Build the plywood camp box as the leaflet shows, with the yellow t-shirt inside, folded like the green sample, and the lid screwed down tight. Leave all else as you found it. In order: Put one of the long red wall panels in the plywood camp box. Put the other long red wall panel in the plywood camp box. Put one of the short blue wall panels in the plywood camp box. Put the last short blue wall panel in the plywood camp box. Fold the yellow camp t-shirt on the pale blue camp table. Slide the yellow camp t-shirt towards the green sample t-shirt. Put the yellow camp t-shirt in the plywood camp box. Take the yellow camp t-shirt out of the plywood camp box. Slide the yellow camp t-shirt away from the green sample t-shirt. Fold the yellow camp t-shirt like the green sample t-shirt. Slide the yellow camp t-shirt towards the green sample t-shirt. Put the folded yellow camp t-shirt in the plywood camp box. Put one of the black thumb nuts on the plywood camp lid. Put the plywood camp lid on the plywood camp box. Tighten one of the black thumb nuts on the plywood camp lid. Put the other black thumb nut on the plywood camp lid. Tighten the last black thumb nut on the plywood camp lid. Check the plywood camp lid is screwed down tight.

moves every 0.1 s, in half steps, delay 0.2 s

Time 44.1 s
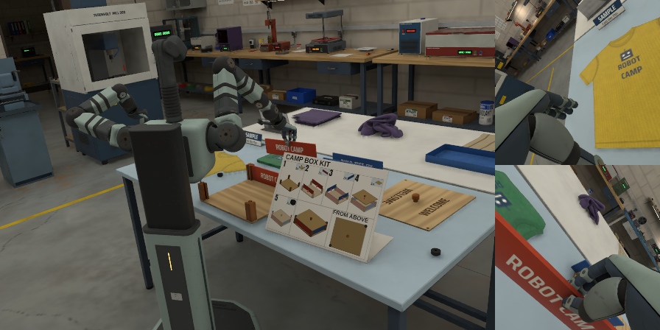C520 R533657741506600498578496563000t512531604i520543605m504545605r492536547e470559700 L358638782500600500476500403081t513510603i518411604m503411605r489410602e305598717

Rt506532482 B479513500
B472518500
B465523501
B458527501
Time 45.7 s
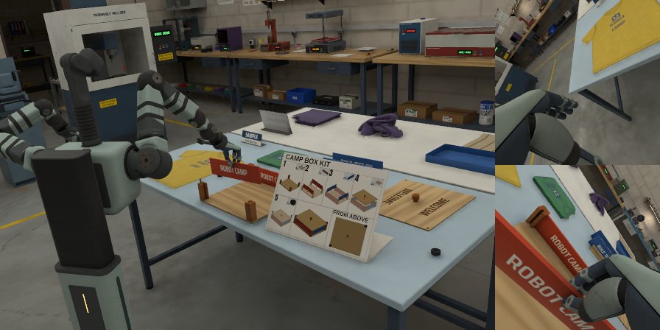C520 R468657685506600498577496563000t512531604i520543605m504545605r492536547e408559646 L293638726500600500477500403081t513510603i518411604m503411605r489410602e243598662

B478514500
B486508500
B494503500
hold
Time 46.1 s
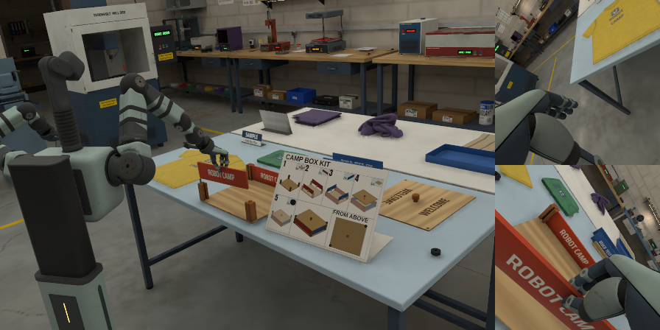C520 R457657676506600498577496564000t512531604i520543605m504545605r492536547e396559636 L282638717500600500477500403081t513510603i518411604m503411605r489410602e230598652

hold
hold
hold
hold
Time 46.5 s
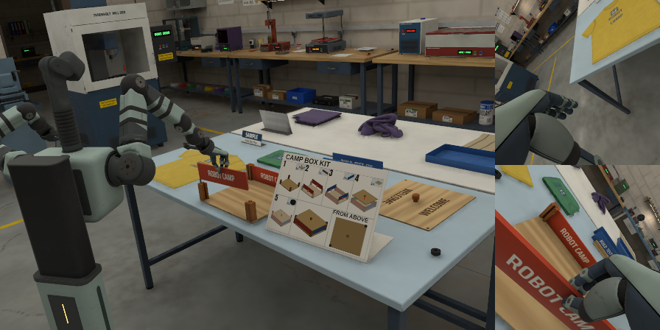C520 R457658676506600498577497564000t512531604i520543605m504545605r492536547e395559635 L282638717499600499477499403081t513510603i518411604m503411605r489410602e229598651

hold
Rt507532483i494481490
hold
hold
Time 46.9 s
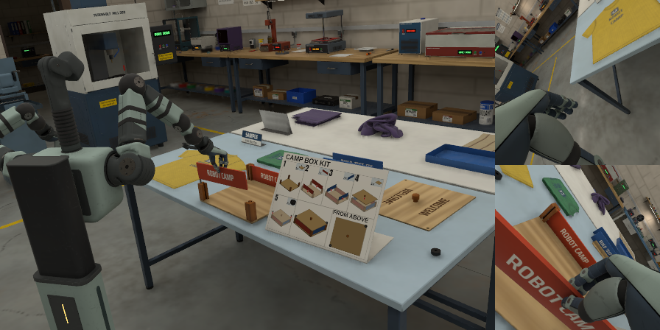C520 R456657675506600498577496564000t512531604i520543605m504545605r492536547e394559635 L282638716500600500477500403081t513510603i518411604m503411605r489410602e229598651

R502500496
R503500494502502502500
R505500491504504503500
R507502489504504503500
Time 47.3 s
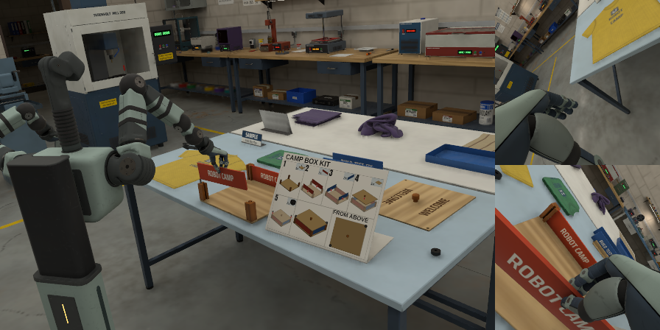C520 R457657675506600498577496563000t513531604i520543605m504544605r492536547e394559635 L282638716500600500477500403081t513510603i518411604m503411605r489410602e229598651

R509502489504504503500
R507504489502504504500
R507506491502504504500
R505510491502504502500t506532482i494480489m500485491
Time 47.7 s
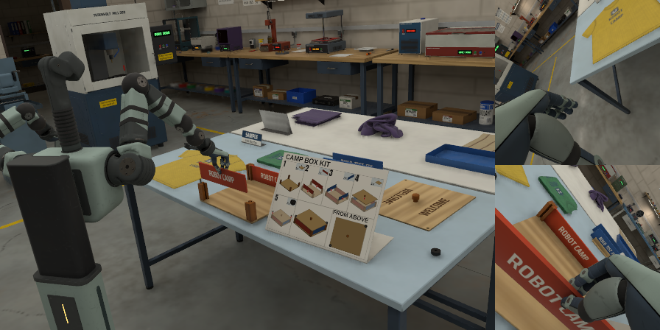C520 R458658674503600501579497561000t513531604i520543605m504544605r492536547e397558634 L282638716500600500477500403081t513510603i518411604m503411605r489410602e229598651

R503516494
R502522496
R502520498
R502514498
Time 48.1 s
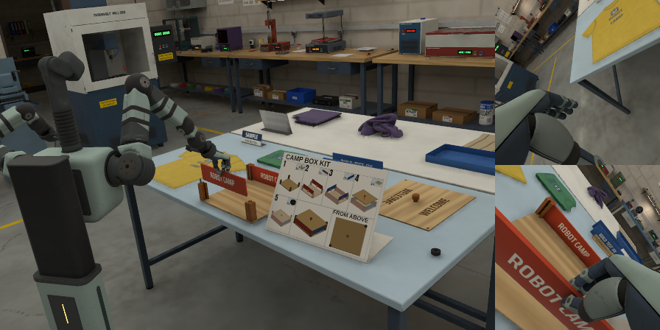C520 R458661673502600502581497559000t513531604i520543605m504544605r492536547e399559635 L282638716500600500477500403081t513510603i518411604m503411605r489410602e229598651

hold
hold
hold
hold
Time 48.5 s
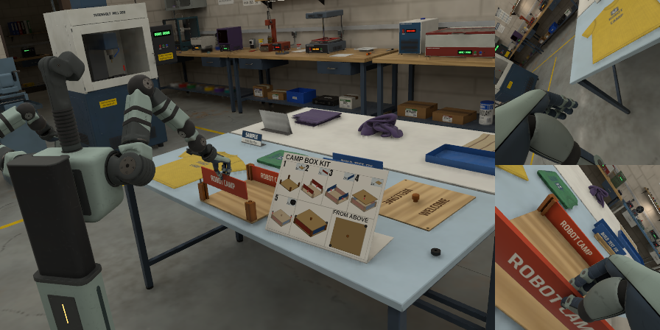C520 R459664673502600502581497559000t513531604i520543605m504544605r492536547e400561637 L282638716500600500477500403081t513510603i518411604m503411605r489410602e229598651

R502500498502498502500
hold
hold
R502500498500498500500
hold
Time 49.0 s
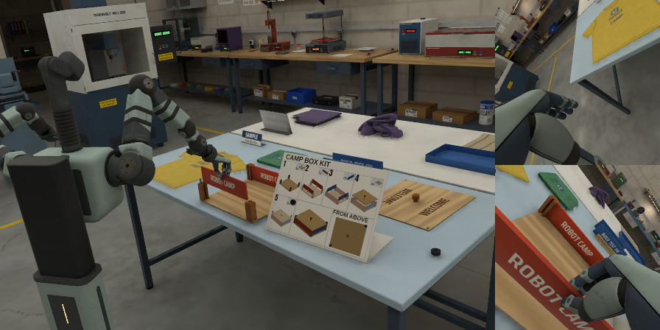C520 R459664673502600503580497560000t513531604i520543605m504544605r492536547e401561637 L282638716500600500477500403081t513510603i518411604m503411605r489410602e229598651

R502502498502498502500
R502502496502498502500
hold
hold
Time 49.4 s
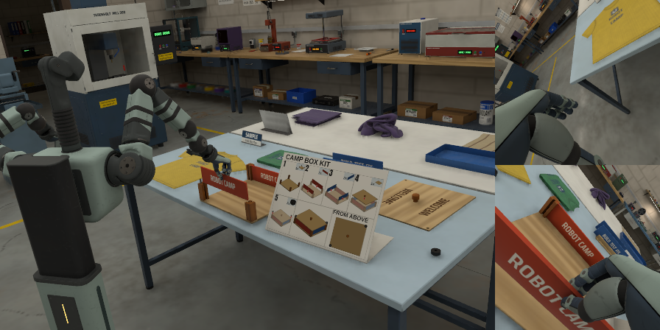C520 R459664673501600504579497561000t513531604i520543605m504544605r492536547e402561636 L282638716500600500477500403081t513510603i518411604m503411605r489410602e229598651

hold
hold
hold
R500502500500498500500
R500506500
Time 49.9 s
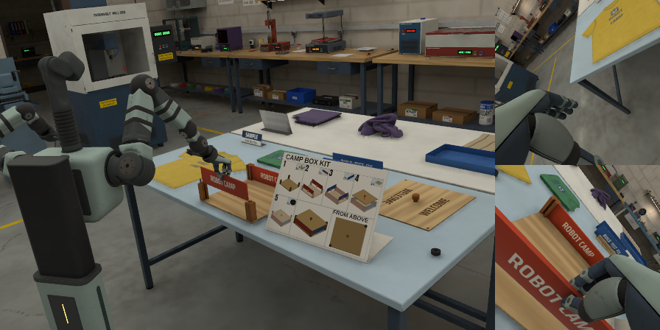C520 R459664673501600504579497561000t513531604i520543605m504544605r492536547e403561636 L282638716500600500477500403081t513510603i518411604m503411605r489410602e229598651

R500508500
R500508498
R502508498
R502506496t505532483
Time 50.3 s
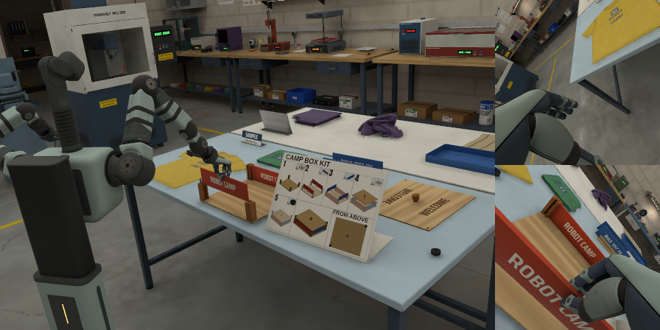C520 R458666673501600504578497562000t513531604i520543605m504544605r492536547e403561637 L282638716500600500477500403081t513510603i518411604m503411605r489410602e229598651

R502506498
R502508498
R502508498
R500506496
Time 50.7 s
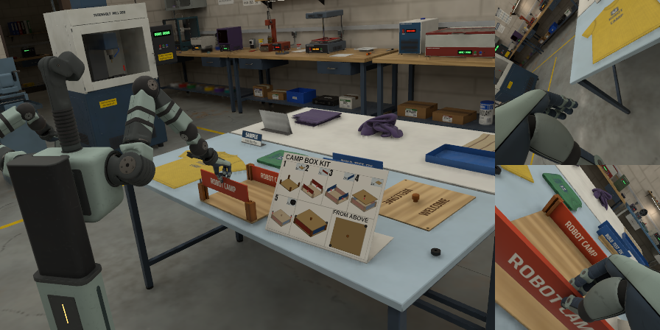C520 R458668673501600504578497562000t512531604i520543605m504544605r492536547e404562638 L282638716500600500477500403081t513510603i518411604m503411605r489410602e229598651

R500504496
hold
hold
R502498498
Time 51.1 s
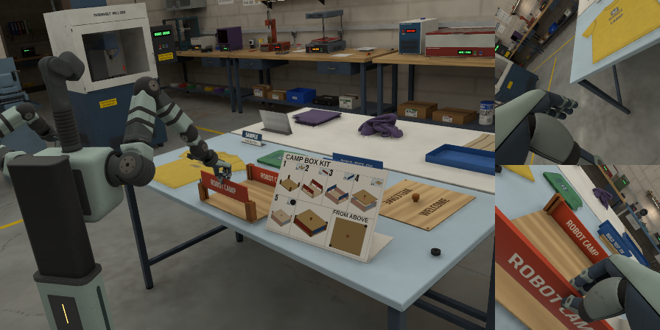C520 R458669673501600504579497562000t512531604i520543605m504544605r492536547e404563639 L282638716500600500477500403081t513510603i518411604m503411605r489410602e229598651

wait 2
R502502498
R502508498
R502514498
R502516498
R502518496
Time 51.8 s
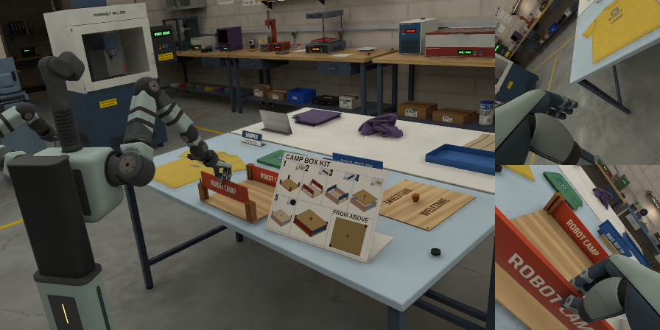C520 R458670673501600504579497562000t512531604i520543605m504544605r492536547e405564640 L282638716500600500477500403081t513510603i518411604m503411605r489410602e229598651

R500518496
R500518498
R502520498498500500500
R502518498
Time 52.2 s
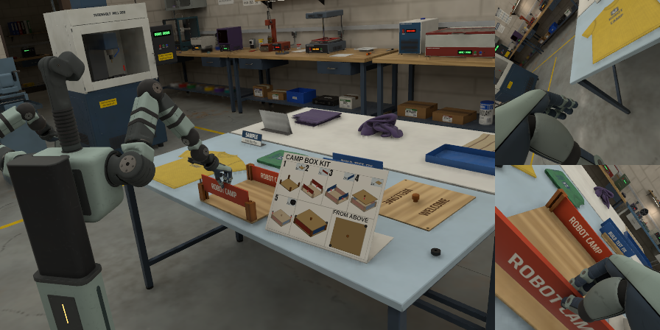C520 R459674673501600504579497562000t512531604i520543605m504544605r492536547e407566642 L282638716500600500477500403081t513510603i518411604m503411605r489410602e229598651

R500518498
R500518498i494479488m500486491
R502518496
R502518498
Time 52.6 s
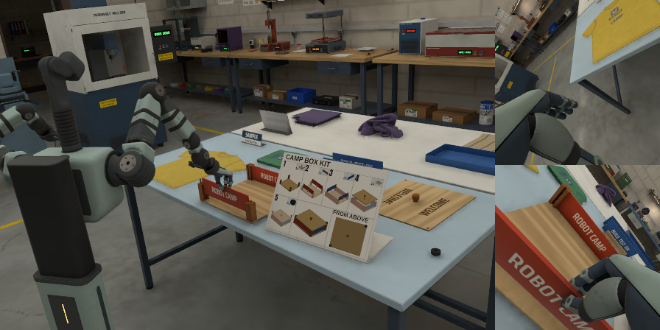C520 R459678673501600503579498562000t512531604i520543605m504544605r492536547e408569645 L282638716500600500477500403081t513510603i518411604m503411605r489410602e229598651

R502518498
R502518496
R500518496
R500516498
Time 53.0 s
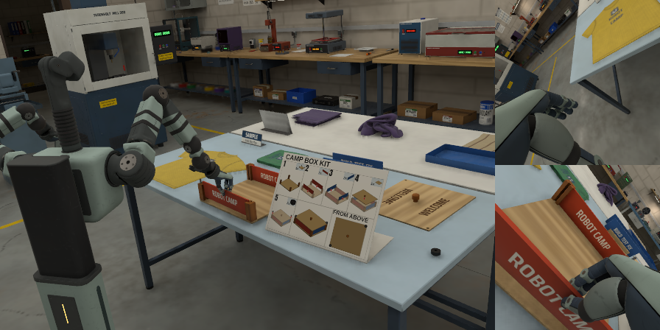C520 R459682673501600503579498562000t512531604i520543605m504544605r492536547e409573647 L282638716500600500477500403081t513510603i518411604m503411605r489410602e229598651

R500510498
R500508498
hold
hold
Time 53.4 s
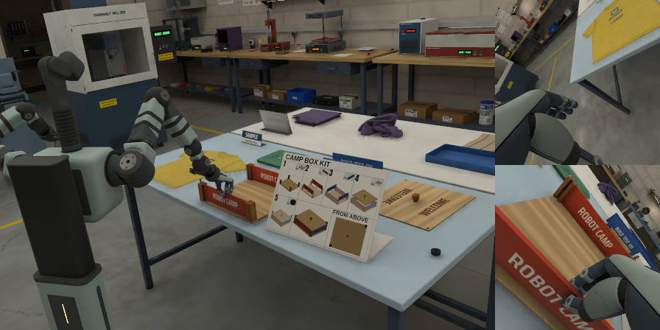C520 R459685673501600503579497562000t512531604i520543605m504544604r492536547e410575649 L282638716500600500477500403081t513510603i518411604m503411605r489410602e229598651

hold
hold
R500504496t503525489i495484492m500490495
R500500496t501509497i498494497m500496498
